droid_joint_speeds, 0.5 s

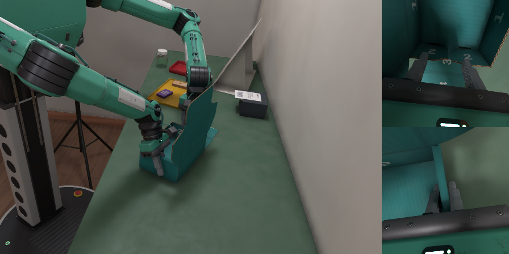R joints 84 0 -126 84 58 -59 97, 584 54 30, 40 -5 -91, 10 -99 9, 14. L joints 63 50 -85 101 69 -78 -35, 557 274 85, 1 0 -100, -100 -5 -1, 62. Torso joints 840. Base. Camera 1031 -610 731, -40 74 -54, 84 54 11

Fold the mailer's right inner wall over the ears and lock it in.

[-0.02, 0.13, 0.05, 0.09, -0.12, 0.17, 0.07, 1.00, 0.00, 0.00, 0.00, 0.00, 0.00, 0.00, 0.00, 0.43, 0.000, 0.000, 0.000, 0.000]
